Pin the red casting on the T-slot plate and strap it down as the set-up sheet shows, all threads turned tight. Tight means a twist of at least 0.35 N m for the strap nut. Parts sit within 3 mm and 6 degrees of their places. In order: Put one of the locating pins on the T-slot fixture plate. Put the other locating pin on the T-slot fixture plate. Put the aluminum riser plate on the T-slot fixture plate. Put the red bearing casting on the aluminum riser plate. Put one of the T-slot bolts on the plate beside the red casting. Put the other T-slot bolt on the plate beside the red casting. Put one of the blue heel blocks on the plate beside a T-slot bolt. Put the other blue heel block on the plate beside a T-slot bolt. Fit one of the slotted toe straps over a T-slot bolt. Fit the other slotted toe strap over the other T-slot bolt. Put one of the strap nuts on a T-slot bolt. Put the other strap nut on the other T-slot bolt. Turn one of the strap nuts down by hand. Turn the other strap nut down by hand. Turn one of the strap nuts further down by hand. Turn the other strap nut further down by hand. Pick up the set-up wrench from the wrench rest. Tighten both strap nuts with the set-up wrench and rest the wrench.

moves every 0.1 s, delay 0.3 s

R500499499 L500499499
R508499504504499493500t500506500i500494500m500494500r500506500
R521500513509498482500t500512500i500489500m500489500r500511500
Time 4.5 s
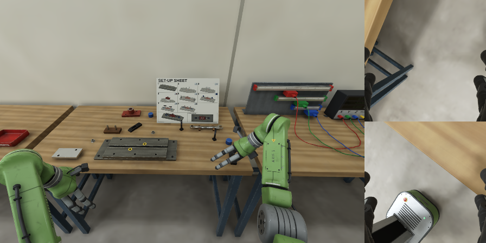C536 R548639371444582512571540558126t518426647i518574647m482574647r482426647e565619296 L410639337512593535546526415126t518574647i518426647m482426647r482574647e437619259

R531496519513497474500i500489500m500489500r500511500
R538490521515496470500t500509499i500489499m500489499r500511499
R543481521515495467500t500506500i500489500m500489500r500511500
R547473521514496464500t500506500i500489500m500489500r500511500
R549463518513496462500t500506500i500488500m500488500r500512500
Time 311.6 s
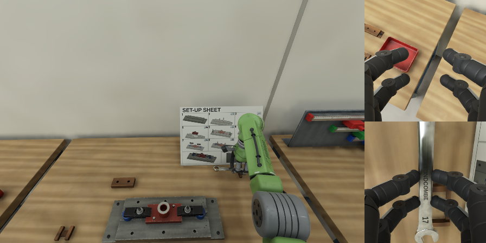C536 R570654372499600500499500600011t519488645i518514646m482513646r482486646e559599296 L330583317469571564590500543040t519528646i518472647m482472647r482528647e403589256

R511516503
R502509500
R500502499
hold
hold
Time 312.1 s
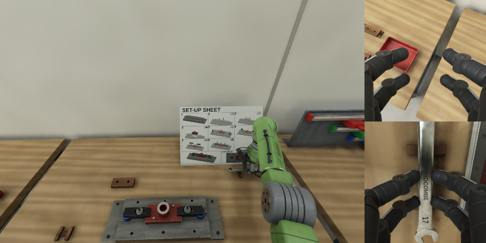C536 R582661376500600500497500600011t519488645i518514646m482513646r482486646e564601301 L330583317469571564590500543040t519528646i518472647m482472647r482528647e403589256

hold
hold
R499499499
hold
hold
R500499499
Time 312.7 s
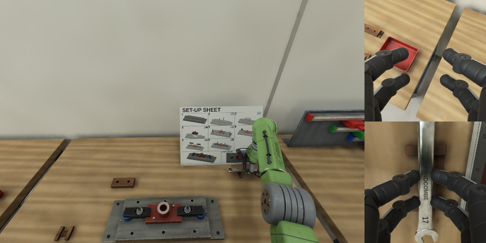C536 R582661376500600500497500600011t519488645i518514646m482513646r482486646e564601301 L330583317469571564590500543040t519528646i518472647m482472647r482528647e403589256

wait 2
R501502499
R501505499
R501506499
R500507499500499500500t500521489i500466481m500468482r500532482
R500505499t500510496i500483494m500485494r500516494
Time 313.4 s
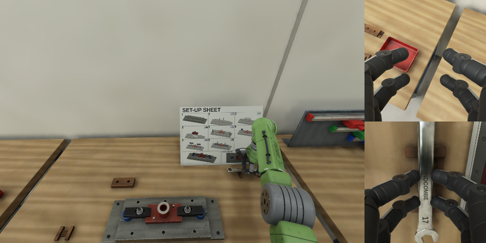C536 R582662376500600500497500600011t519488645i518514646m482513646r482486646e564601301 L330583317469571564590500543040t519528646i518472647m482472647r482528647e403589256

Rt500499500i500500501m500500501r500500501
R501500499i500501500m500501500r500499500
Rt500499500i500501500m500501500r500499500
Rt500499499i500502499m500501499r500499499
Rt500497499i500503499m500503499r500497499
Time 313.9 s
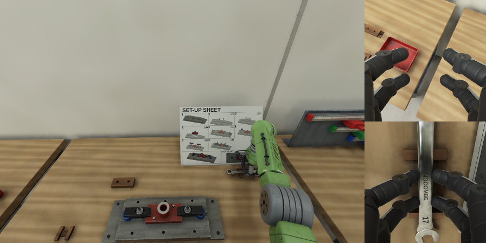C535 R582665377500600500496500600014t519486646i518515647m482515647r482485647e564602301 L330583317469571564590500543040t519528646i518472647m482472647r482528647e403590256

Rt500494500i500506500m500506500r500494500
Rt500494501i500505500
Rr500497501
Ri500501500
hold
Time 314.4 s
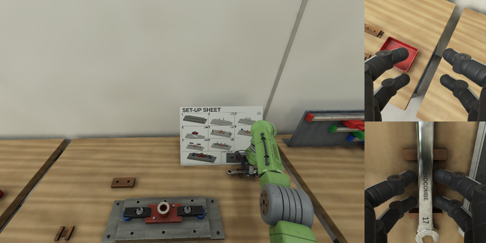C536 R582665376500600500496500600025t519480646i518521646m482520646r482479646e564602301 L330583317469571564590500543040t519528646i518472647m482472647r482528647e403589256

hold
R501485498
R500469497501502500500t500497500i500503500m500503500r500497500
R499461492505507500500t500491500i500509500m500509500r500491500
R498462485508513499500t500486500i500514500m500514500r500486500
R496463479512519499500t500483500i500517500m500517500r500482500
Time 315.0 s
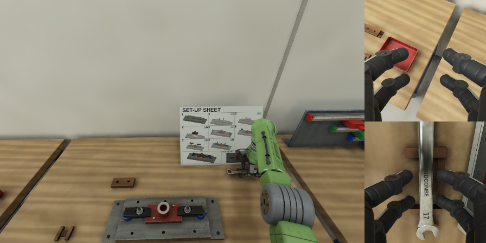C536 R582659376500600501497499600028t519478646i518522646m482522646r482478647e564600300 L330583317469571564590500543040t519528646i518472647m482472647r482528647e403589256

R495465476514522500500t500487500i500514500m500514500r500486500
R495468475515522501500
R496472478514520502500
R497479483511516502500r500498500
R499486489507511502500
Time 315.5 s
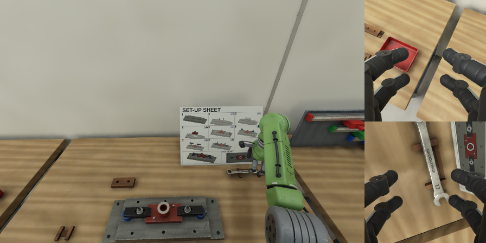C535 R580639367505597523530476593067t519458646i518541647m482541647r482459647e559601280 L330583317469571564590500543040t519528646i518472647m482472647r482528647e403589256

R500493494503505502500
hold
hold
hold
hold
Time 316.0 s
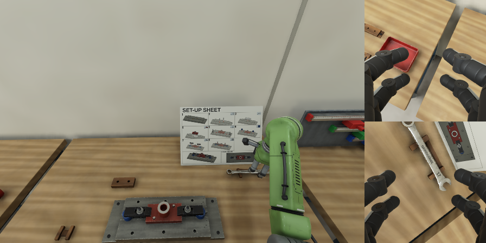C535 R579632362508594534545467583069t519458646i518542647m482542647r482457647e558606273 L330583317469571564590500543040t519528646i518472647m482472647r482528647e403590257

hold
hold
hold
hold
hold
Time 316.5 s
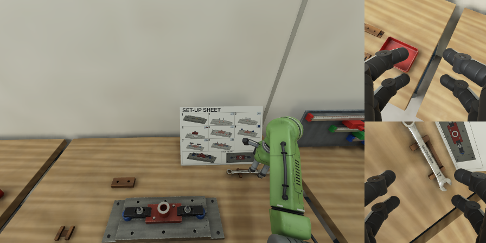C535 R579632362508594533545467583069t519458646i518542647m482542647r482457647e558605273 L330583317469571564590500543040t519528646i518472647m482472647r482528647e403590257

hold
hold
hold
hold
hold
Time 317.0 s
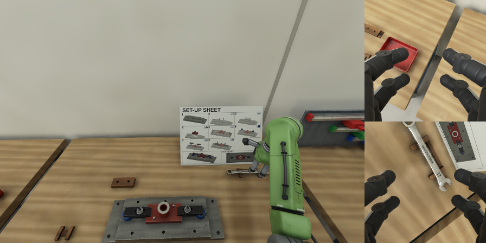C535 R579632362508594533545467583069t519458646i518542647m482542647r482457647e558605273 L330583317469571564590500543040t519528646i518472647m482472647r482528647e403590256

done
